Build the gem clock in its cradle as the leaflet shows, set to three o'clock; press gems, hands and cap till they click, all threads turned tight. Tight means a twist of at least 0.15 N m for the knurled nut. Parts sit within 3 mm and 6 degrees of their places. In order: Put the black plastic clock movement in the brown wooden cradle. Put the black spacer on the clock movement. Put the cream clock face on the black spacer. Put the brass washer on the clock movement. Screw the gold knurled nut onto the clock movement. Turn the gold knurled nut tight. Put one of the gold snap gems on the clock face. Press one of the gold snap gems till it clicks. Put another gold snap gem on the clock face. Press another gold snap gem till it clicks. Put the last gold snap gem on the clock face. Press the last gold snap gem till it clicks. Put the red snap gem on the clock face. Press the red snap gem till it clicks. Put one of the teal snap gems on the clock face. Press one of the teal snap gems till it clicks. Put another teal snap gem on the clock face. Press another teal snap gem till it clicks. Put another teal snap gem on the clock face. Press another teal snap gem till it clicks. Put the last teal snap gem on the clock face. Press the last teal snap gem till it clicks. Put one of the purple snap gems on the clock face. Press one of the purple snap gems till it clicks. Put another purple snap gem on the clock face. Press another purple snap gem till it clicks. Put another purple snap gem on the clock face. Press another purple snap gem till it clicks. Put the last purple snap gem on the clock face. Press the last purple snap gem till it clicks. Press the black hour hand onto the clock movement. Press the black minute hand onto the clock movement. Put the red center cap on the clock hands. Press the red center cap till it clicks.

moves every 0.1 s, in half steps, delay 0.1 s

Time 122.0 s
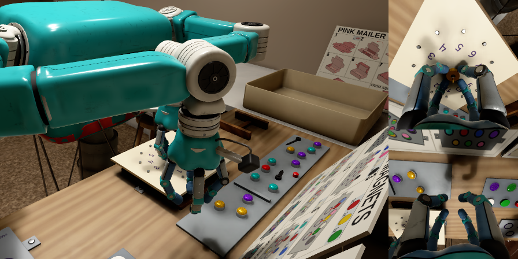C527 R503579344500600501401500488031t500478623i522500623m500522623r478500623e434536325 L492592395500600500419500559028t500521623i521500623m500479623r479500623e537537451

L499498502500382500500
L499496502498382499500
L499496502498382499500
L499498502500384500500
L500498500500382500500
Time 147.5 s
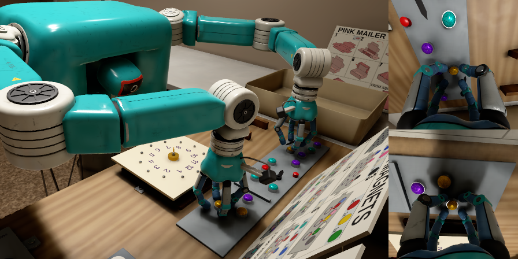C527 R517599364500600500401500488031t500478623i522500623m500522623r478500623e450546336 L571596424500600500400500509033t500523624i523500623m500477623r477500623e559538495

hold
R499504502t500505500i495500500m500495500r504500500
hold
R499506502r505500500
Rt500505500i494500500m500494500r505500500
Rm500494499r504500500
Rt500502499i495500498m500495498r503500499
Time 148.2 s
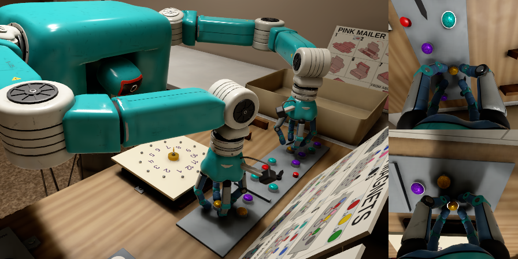C527 R517599364500600499401500488024t500483623i520500624m500521624r482500623e450546337 L571596424500600500400500509033t500523624i523500623m500477623r477500623e559538495

Rt500505498i489500496m500490496r508500497
R498506506
Rt500505498i491500497
hold
R498494506
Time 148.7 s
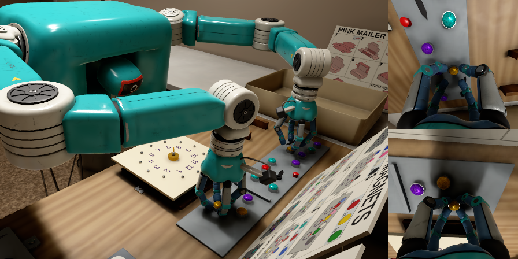C527 R517599364500600499401500488018t500486623i517500623m500517623r486500622e450546336 L571596424500600500400500509033t500523624i523500623m500477623r477500623e559538495

R495482507
R490462510
R481448521
R463442540i494500498
R447442556
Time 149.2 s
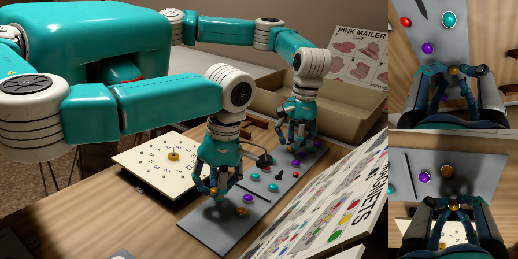C527 R513590369500600500401500488018t500486623i517500623m500517623r486500623e449542335 L571596424500600500400500509033t500523624i523500623m500477623r477500623e559538495

R436450568
R430458573501500503500
R428466576
R428474576
R428488576
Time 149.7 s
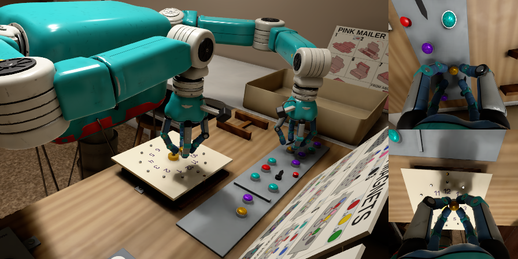C527 R497580387500600500401500488018t500486623i517500623m500517623r486500623e448537334 L571596424500600500400500509033t500523624i523500623m500477623r477500623e559538495

R428502576
R434522571i494499498m499493498r507499497
R442534562
R459532542i494499498m499493498r506499497
R475524526i493499497m499493497r506499497
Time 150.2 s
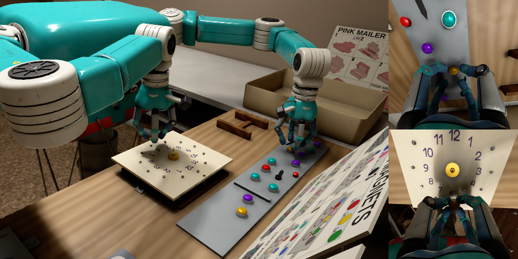C527 R479585405500600500401500488018t500486623i517500623m500517623r486500623e452539338 L571596424500600500400500509033t500523624i523500623m500477623r477500623e559538495

R488514514
R495506504
Rt500505498i493499497m499493497r506499497
Ri494499497m499494497r506499497
Ri494499497m499494497r506499497
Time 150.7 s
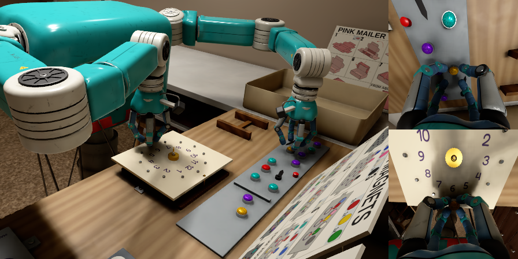C527 R477588407500600500401500488018t500486623i517500623m500517623r486500622e454542339 L571596424500600500400500509033t500523624i523500623m500477623r477500623e559538495

Ri494499498m499493497r506499497
Ri494499498m499493497r507499497
R503500502i494499498m499493497r507499497
R505504503i493499497m499493497r506499497
R505506503i493499497m499493497r506499497
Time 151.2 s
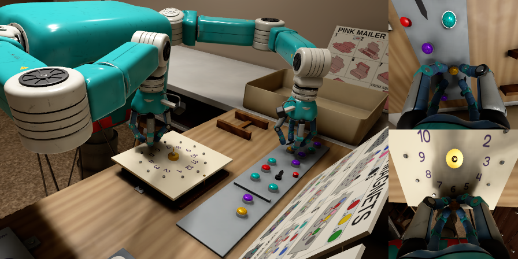C527 R478589407500600500401500488018t500486623i517500623m500517623r486500622e454542339 L571596424500600500400500509033t500523624i523500623m500477623r477500623e559538495

R502506501i493499497m499493497r506499497
R499508502i494499497m499493497r506499497
R499508502i494498497m499493497r506499497
R499508502i494498497m499493497r506499497
R499508502i494498498m499493497r506498497
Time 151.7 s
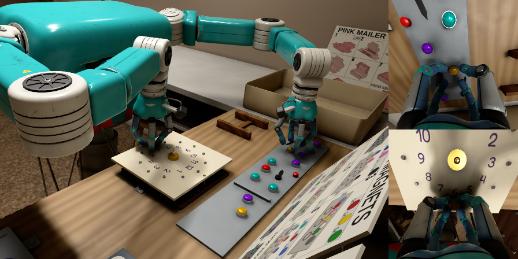C527 R479591408499600500401500488018t500486623i517500623m500517623r486500622e454543340 L571596424500600500400500509033t500523624i523500623m500477623r477500623e559538495

Ri494498498m499493497r507498497
R499498502i494498498m499493497r507498497
Ri494498498m499493497r506498497
Ri494498498m499493497r506498497
Ri494498498m499493497r506498497
Ri494498498m499493497r506498497
Ri494498497m499493497r506498497
Rt500503499i496499499m499496499r504499499
R499496502t500501500i499500500m500499500r501500500
Rt500499500i501500500m500501500r499500500
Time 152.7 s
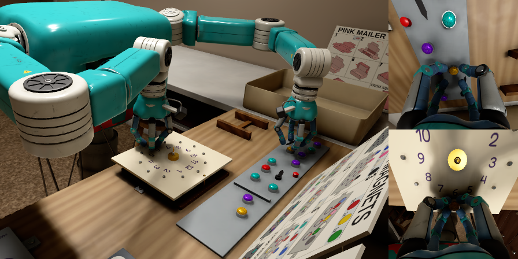C527 R479591408500600500401500488018t500486623i517500623m500517623r486500622e454544340 L571596424500600500400500509033t500523624i523500623m500477623r477500623e559538495

Rt500497500i503500500m500502500r498500500
R497494501t500496500i504500500m500504500r496500500
R497482498t500496500i504500500r496500500
R497476498t500496500i502500500m500502500r496500500
Rt500497500r497500500
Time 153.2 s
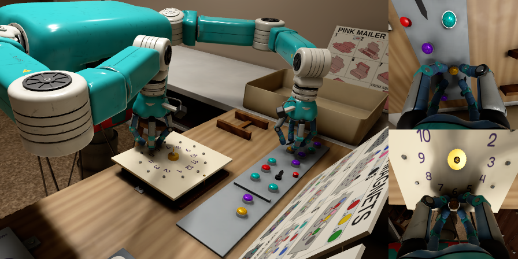C527 R478590407500600500401500488025t500482623i521500623m500521624r482500623e454543340 L571596424500600500400500509033t500523624i523500623m500477623r477500623e559538495

R498494499
Rr498500501
Rt500499500
R499498502t500505500i494500500m500494500r504500501 L499498502t500499500i499500500m500501500r501500500
R499500502t500505500r505500500 L499504502
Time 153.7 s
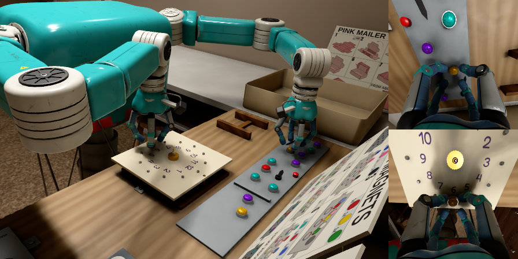C527 R478588407500600500401500488029t500479623i522500623m500521623r479500623e454542339 L571596424500600500400500509033t500523624i523500623m500477623r477500623e559538495

Rm500494500r506500500 L499508502
R499500502t500505500i494500499m500494499r506500499 L497510501
R499502502t500505500i495500499r505500499 L497510501
R499508502t500502499i496500498m500496498r504500498 L499510502
R500512500t500507497i489500495m500489495r511500495 L499508502
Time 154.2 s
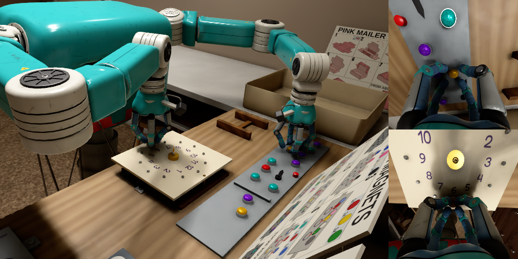C527 R478589407499600500401500488013t500487623i513500623m500513623r487500623e454542339 L571599424500600500400500509031t500522624i522500623m500478623r478500623e559540495

R500514500t500505497i492500496m500491496r508500496 L497510501
R500518500t500504498i492500497r508500497 L497508501
R500516500500500500500 L500504500
hold
hold
R503496499t500502499i495500498m500494498r505500498 L502502501t500494500i495500500m500505500r505500500
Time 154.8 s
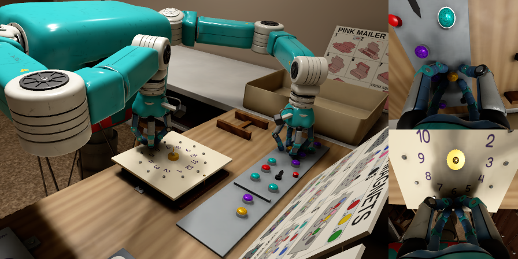C527 R478590407500600500401500488011t500488622i513500622m500513622r488500622e454543339 L570601424500600500400500509031t500522623i522500623m500478623r478500623e559541495

R506476495500498500500t500501500i499500500m500499500r501500500
R519458484500496500500t500498500i501500500m500502500r499500500 Li494500500m500505500r505500500
R532448471500492500500t500493501i508500501m500508501r493500501 Lt500497498i498500499m500502499r501500499
R547456457500488500500t500490501i511500501m500510501r490500501 Lt500493497i493500497m500507497r506500497
R560468444501484498500t500492501i509500501m500509501r491500501 Lt500492496i492500496m500508496r508500496
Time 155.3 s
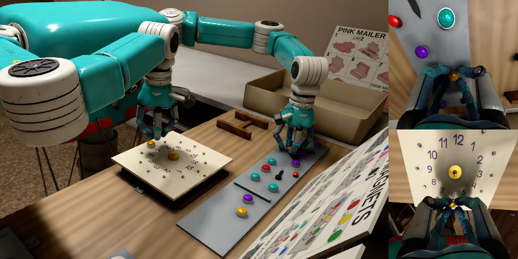C527 R483582403500600500401500483016t500485622i514500622m500515623r486500622e453539338 L570601424499600500400499509024t500520624i517500623m500482623r483500623e559541495

R568484437501484498500t500495501i506500501 Lt500493498r508500497
R571498432500484500500 Lm500506498
R570510434498482499500
R570518434498482499500t500499500i501500500r499500500
R569524436498482499500 L500492500
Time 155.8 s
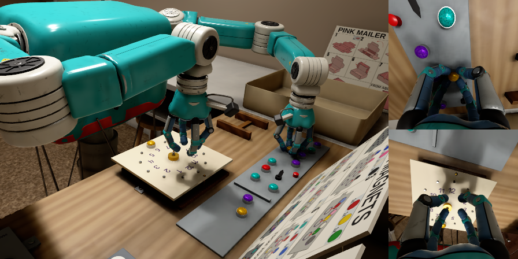C527 R502581385500600500405500468030t500479623i521500623m500522623r478500623e450537336 L570601424500600500400500509018t500516623i516500622m500485622r484500622e559541495

R568528437499482497500 L499484502
R568532437499482497500 L488472499
R565530438498484499500 L475464495
R561530443498484499500 L451466490
R554528450501486498500 L430472485500498500500
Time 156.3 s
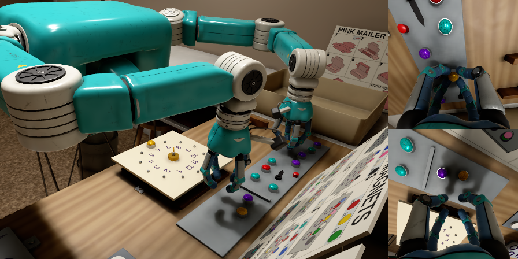C527 R522590366499600500412499452031t500478623i522500623m500522623r478500623e455541340 L565595422500600500400500509018t500516623i516500622m500484622r484500622e559538495

R537520465499490497500 L412480483
R519512479498492499500 L404484480
R507506493 L402486481501498498500
R503502499 L402488481
L400488479500498500500
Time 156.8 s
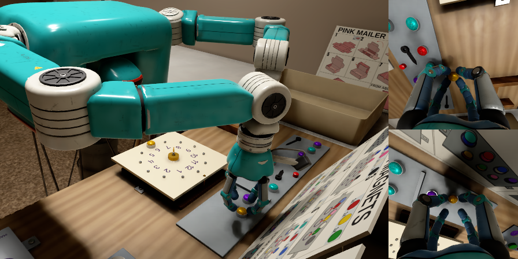C527 R528594360500600500415500447031t500478623i522500623m500522623r478500623e458543343 L542591418501600500400501508018t500516623i516500622m500484622r484500622e558536489

L402488481
L402490481
L403492479499498502500
L407494480
L419496483
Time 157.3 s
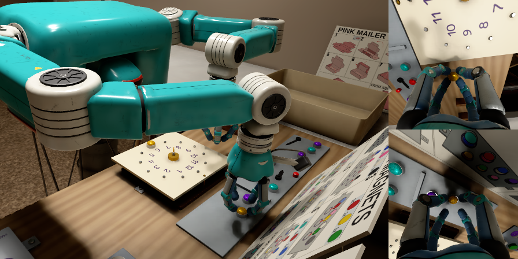C527 R528594360500600500415500447031t500478623i522500623m500522623r478500623e458543344 L516589412500600500400500506018t500516623i516500622m500484622r484500622e553535476

L441500491i494499498m500507497r507499497
L463502494
L483502496500498500500i494499498r507499497
Li494499497r507499497
L499500502i494499497r507499497
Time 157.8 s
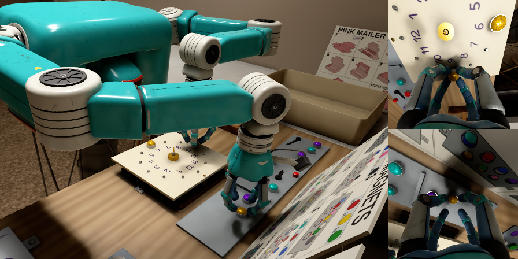C527 R528594360500600500415500447031t500478623i522500623m500522623r478500623e458543343 L504590409500600500400500505018t500516623i516500623m500485622r484500622e549536466

Li494499497r507499497
Li494499498r507499498
Li494499498r507499498
Li494499498r507499497
L500500500i494499497r507499497
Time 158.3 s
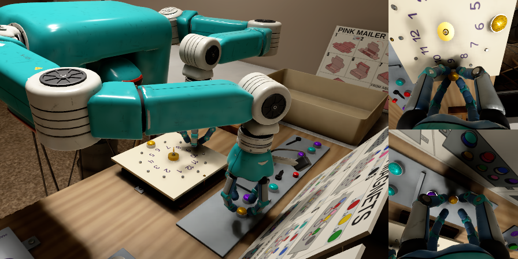C527 R528594360500600500415500447031t500478623i522500623m500522623r478500623e458543343 L504590409500600500400500505018t500516623i516500623m500485622r484500623e549536466

L502504501i494498497r507499497
L502506501i494498497r506498497
L500506500i494498497r507498497
L499506502i494498498r507498497
L499508502i494498498r507498497
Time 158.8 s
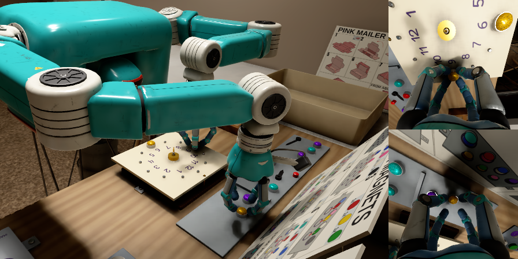C527 R528594360500600500415500447031t500478623i522500623m500522623r478500623e458543343 L505592409500600500400500505018t500516623i516500622m500485622r484500623e549537467

L499508502i494498498r507498497
L499508502i494498497r507498497
L499498502i494498497r507498497
Li494498498r506498497
Li494498497r506498497
Li494498497r506498497
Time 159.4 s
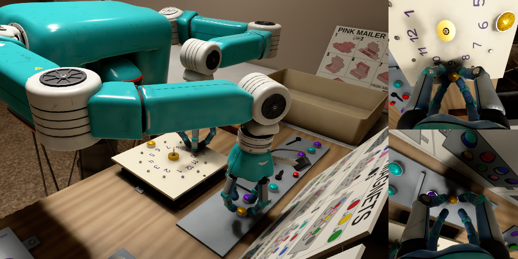C527 R528594360500600500415500447031t500478623i522500623m500522623r478500623e458543343 L505593409500600500400500505018t500516623i516500623m500485622r485500622e549538467

Li494498497m501507497r506498497
Li494498497m501507497r506498497
Lt500497499i496499499m500504498r504499498
L499496502t500499500i499500500m500501500r501500500
Lt500501500i501500500m500499500r499500500
Lt500503500i502500500m500498500r498500500
L500494500t500504500i503500500m500496500r496500500
L497484501i503500500
L497476501
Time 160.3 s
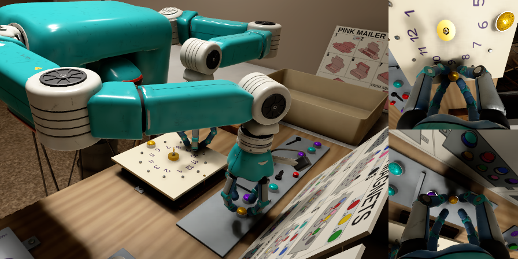C527 R528594360500600500415500447031t500478623i522500623m500522623r478500623e458543343 L505592409500600500400500505024t500519623i518500623m500482623r482500622e549537467

Lt500501500i502500500m500498500
Lt500501500i502500500m500498500r498500500
hold
Lr499500501
hold
L499496502
L497498501
L498498499
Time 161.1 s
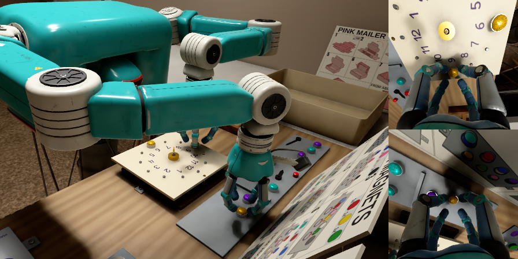C527 R528594360500600500415500447031t500478623i522500623m500522623r478500623e458543343 L504590409500600500400500505029t500521623i521500623m500479623r478500623e549536466

hold
hold
R499502502 L499498502t500498500i499500501m500501501r502500500
R501508503 L499500502t500495500i491500501m500509501r506500500
R500510500 Lt500495500i490500500m500510500
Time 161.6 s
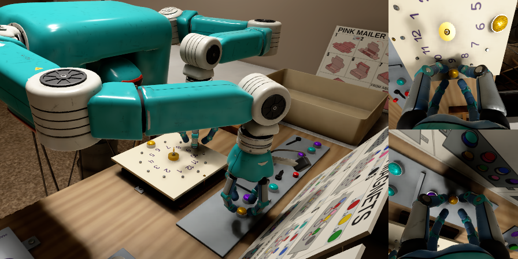C527 R528595360500600500415500447031t500478623i522500623m500522623r478500623e458543344 L504590409500600500400500505028t500520623i521500623m500479623r479500624e549536466

R500510500 L499500502t500495500i494500500m500506500r506500500
R499510502 L499506502t500495500i495500499m500505499r506500499
R499510502 L499510502t500498499i496500498m500504498r504500498
R499508502 L498512503t500495497i490500495m500510495r509500495
R499508502 L498516503
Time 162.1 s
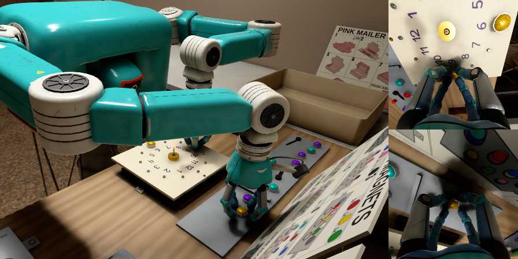C527 R528599360500600500415500447031t500478623i522500623m500522623r478500623e458545344 L505591409500600500400500505014t500514623i513500623m500487623r486500623e549537466

R499504502 L498516503i491500496m500509496
Li492500497m500508497r507500498
hold
Lr507500497
L500498500500500500500
hold
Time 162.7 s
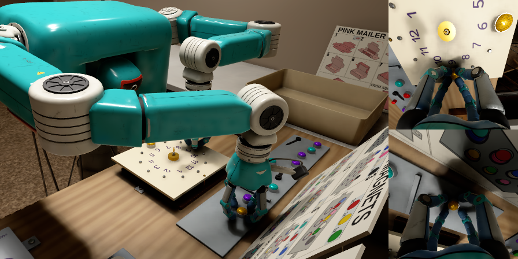C527 R528599360500600500415500447031t500478623i522500623m500522623r478500623e458545344 L504592409500600499400500505013t500514622i512500623m500488623r487500622e549537467

hold
hold
Ri501500501 L500498500
hold
Li492500496r508500496
hold
L500498500
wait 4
R499502502t500504500i495500500m500495500r505500500 Lt500499500i495500498m500504498r505500498
R499504502 Lt500499500i499500500m500501500r501500500
Rt500504500m500495500r505500500 Lt500501500i501500500m500498500r499500500
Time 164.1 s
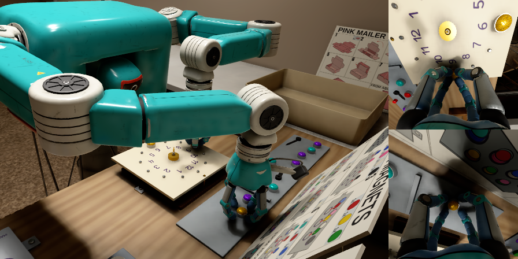C527 R528599360500600500415500447030t500479623i522500623m500522623r478500623e458545344 L505591409500600499400500505011t500513622i511500623m500489623r487500622e549537467

Rt500504500i494500500m500494500r505500500 L499498502t500503500i503500500m500497500r497500500
Rt500502499i495500498m500495498r504500498 L501492503t500504500i504500500m500496500r496500500
Rt500505498i490500496m500491496r508500497 L505484506503500499500t500507500i510500500m500491500r493500500
Rt500505498i490500496m500491496r507500497 L522478508
Rm500493497 L541478507t500504501
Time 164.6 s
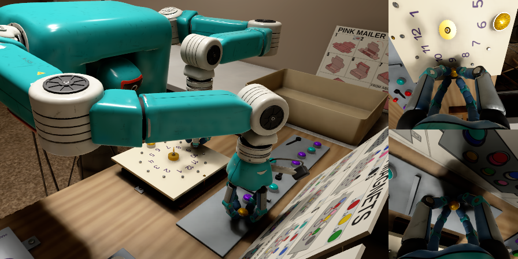C527 R529599360500600499415500447019t500484622i518500623m500516623r485500622e458545344 L505590410500600500400500505019t500517622i515500623m500485623r483500623e549536467

Ri493500498 L565486508t500502501
R498500503 L583498506m500498500
R498492503 L592508501r499500500
R495482504 L592514493t500501500
R484466506 L589516481
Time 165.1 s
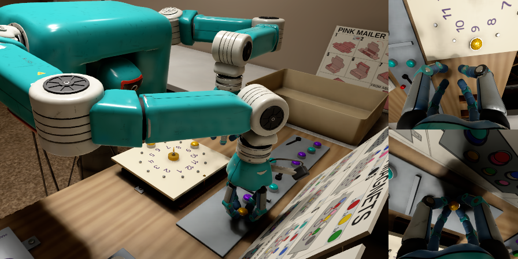C527 R529599360500600500415500447018t500484622i517500623m500516622r486500622e458545344 L524588411500600501400500505030t500522623i522500623m500478623r479500623e554535476

R466456513 L584518470500500500500
R442456523 L572520462
R421462533 L559520461
R405472539 L538514470
R398480541 L520508482500500500500
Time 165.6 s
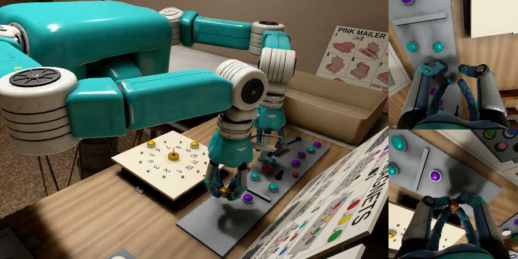C527 R517590365500600500415500447018t500484622i517500623m500516622r486500622e450541336 L546594403500600501400500505031t500522623i522500623m500478623r478500623e553539474

R397488543 L507504490
R397494543 L499502497
R401498541m499494498 L499500502
R409500537
R435500528
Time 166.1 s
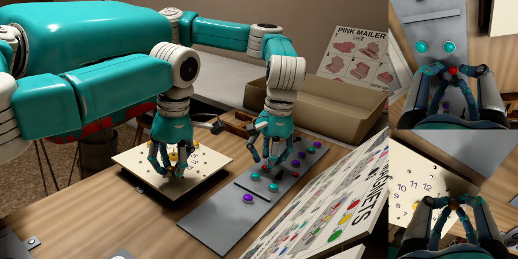C527 R490587376501600499415500447018t500484622i517500623m500516622r486500622e437541327 L548596400500600501400500505031t500522623i522500623m500478623r478500623e552540472

R459500518
R479502510502500501500
R492502504
hold
hold
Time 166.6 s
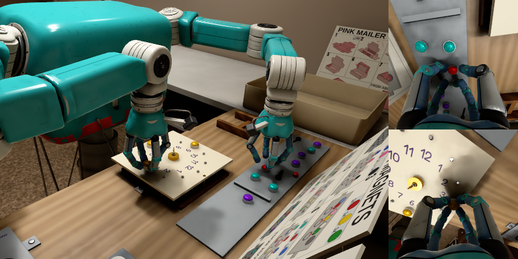C527 R480588380500600500415500447018t500484622i517500623m500516623r486500622e433541325 L548596400500600501400500505031t500522623i522500623m500478623r478500623e552540472

hold
R499500502t500505498i494499498m499494498
R501504503i494499498m499494498
R499506504i494499498m499494498
R498508503i494499497m499494497r506499497
R499508502i494499497m499494497r506499497
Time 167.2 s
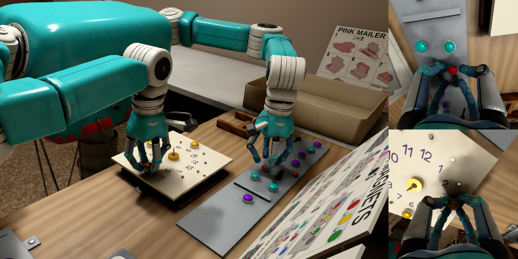C527 R480590381500600500415500447018t500485622i517500623m500516623r486500622e434542325 L548596400500600501400500505031t500522623i522500623m500478623r478500623e552540472

R499508502i494499497m499494497r506499497
R499508502i494499498m499494498
R497508501i494499498m498494498
R499498502i494499498m498494498r506499498
Ri494499498m498494498r506499498
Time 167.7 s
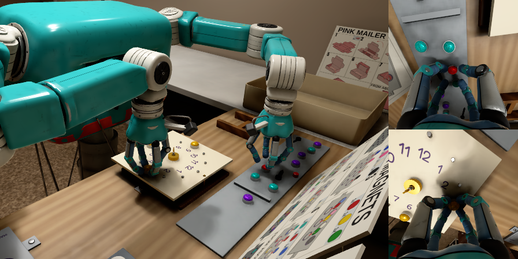C527 R480591381501600500415501447017t500485622i517500623m500516623r486500622e434543325 L548596400500600501400500505031t500522623i522500623m500478623r478500623e552540472

Ri494499498m498494498r506499498
R497498501i494499498m498493497r506499497
Ri494499498m498494497r506499497
Ri494499498m498494497r506499497
Rt500504498i495499498m498495498
Rt500502499i498500499m499497499r502500499
Rt500499500i501500500m500501500r499500500
R500496500t500498500i502500500m500502500r498500500
Rt500497500i503500500m500503500r497500500
R500490500t500496500i504500500m500504500r496500500
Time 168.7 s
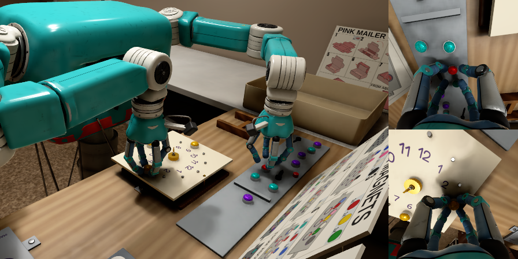C527 R480591381500600500415500447020t500483623i518500623m500517623r485500623e434543325 L548596400500600501400500505031t500522623i522500623m500478623r478500623e552540472

R498478499t500497500i503500500m500504500r496500500
R498478499t500498500r496500500
Rt500499500
Rr498500501
Rt500499501
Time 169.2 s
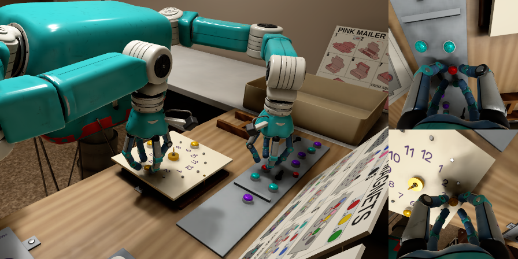C527 R480588380500600500415500447028t500480623i522500623m500521623r480500622e434541325 L548596400500600501400500505031t500522623i522500623m500478623r478500623e552540472

Rt500501501i498500500m500498500r500500501
R499498502t500504500i495500500m500492500r505500500 L498500499
R499500502t500505500i495500500m500495500 L498504499498500499500
Rt500506500i494500500m500495500r506500500 L498508499
R499500502t500505500i494500500m500495500r505500500 L500510500
R500504500t500505500i494500500r505500500 L499510502
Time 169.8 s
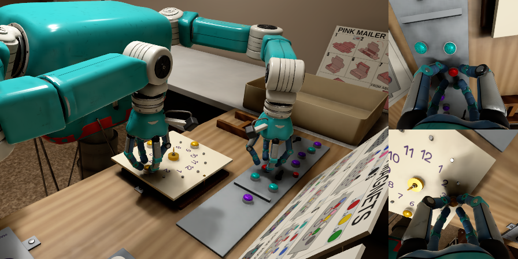C527 R480589381500600500415500447018t500485623i517500623m500516623r484500623e434542325 L548598399500600500400500505031t500522623i522500623m500478623r478500623e552540472

R500510500t500504498i494500497m500494497r506500497 L497510501
R499512502t500506497i491500495m500491495r509500495 L497510501
R498516503 L499510502
R497516501i493500497m500492497r507500497 L500506500
R497516501
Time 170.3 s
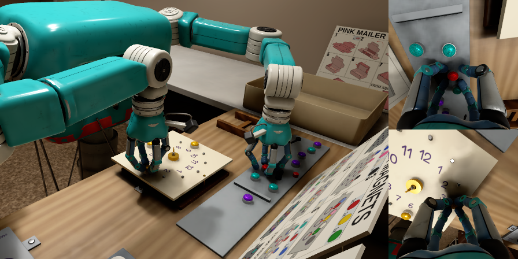C527 R480590381501600500415501447011t500489622i512500622m500513622r487500622e433543325 L548601400500600500400500505031t500522623i522500623m500478623r478500623e552542472

hold
Lm500500501
R497514501m500492497 Lt500499501i499500501
R498500499t500502499i497500499m500496499r503500499 L500500500t500496500i496500500m500504500r504500500
R501482496t500499500i501500500m500501500r499500500 Lm500505500
R506466480t500498500i502500500m500502500r498500500 L500502500t500495500i495500500m500505500
R510456461t500495500i505500500m500505500r496500500 Lt500495500i495500500m500505500r504500500
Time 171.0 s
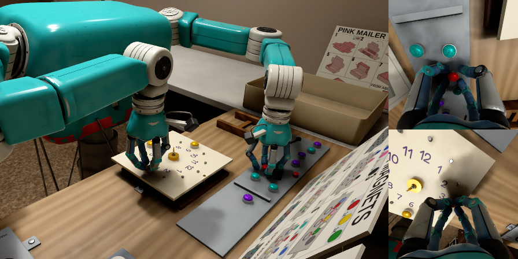C527 R481588380500600500415500447010t500489622i512500622m500512622r488500622e433542325 L548601399500600500400500505026t500520623i520500623m500481623r481500623e552542472

R516458438499500502500t500491501i509500501m500509501r492500501 Lt500495500i496500500r504500500
R524464419t500492501r492500501 Lt500496498i495500498m500505498r504500499
R528468410t500494501i506500501 Lt500494497i493500496m500508496r507500497
R526468406 Lt500494497
R526470406 Lt500494498i493500497m500507497r507500497
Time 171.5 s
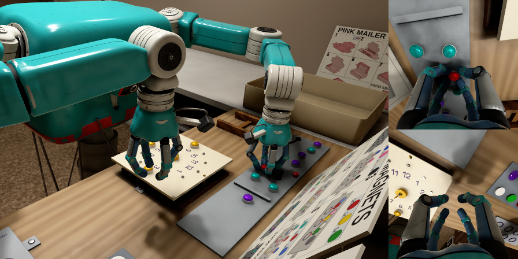C527 R486578360499600500415499447029t500479623i521500623m500521623r479500623e426536322 L548601399500600500400500505019t500517623i515500622m500485622r484500623e552542472

R526470406i501500500m500501500r499500500 Lr507500497
R527470412 L501496503
R525472418 L501490503
R518478435 L494476498m500507497
R511484456 L482460495
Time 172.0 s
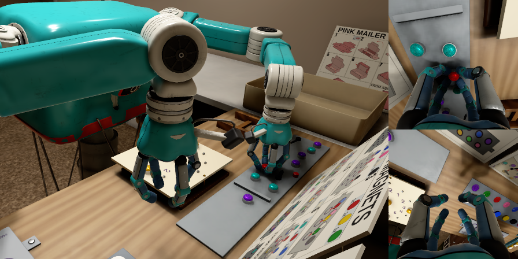C527 R493571335499600500415499447030t500478623i522500623m500522623r478500623e424533321 L548600400500600500400500505018t500517623i515500622m500485622r484500622e552542472

R505490479 L460456487
R502498494 L442458479
L424464469
L413474467499500502500
L407484465
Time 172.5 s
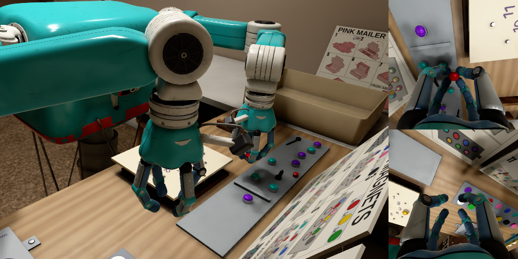C527 R494570331499600500415499447030t500478623i522500623m500522623r478500623e424532322 L534590394500600500400500505018t500517623i515500622m500485622r484500622e549537466

L406490464
L410496465
L418500467
L437500476
L457500485
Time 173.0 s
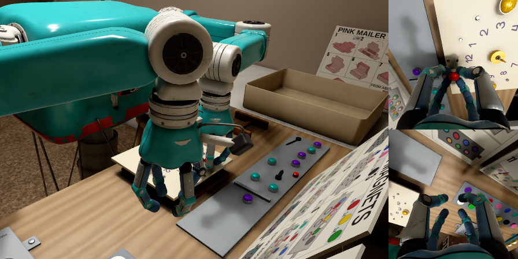C527 R494570331499600500415499447030t500478623i522500623m500522623r478500623e424532322 L510589384500600500400500505018t500517623i515500622m500485622r484500622e538536453

L480500494
L494502498
hold
hold
hold
